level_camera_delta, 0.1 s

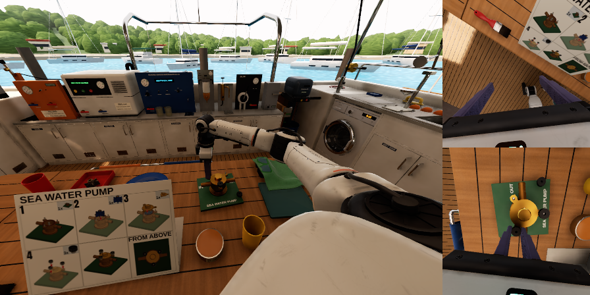R -62 489 527, 0 100 0, 0 0 -100, 25. L -467 286 0, 0 100 0, 69 0 72, 128. Base. Head -46 33. Camera 596, 0 54 84, 100 0 0

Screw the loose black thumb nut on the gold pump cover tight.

R502500499500555500475 L500500500 B500500500
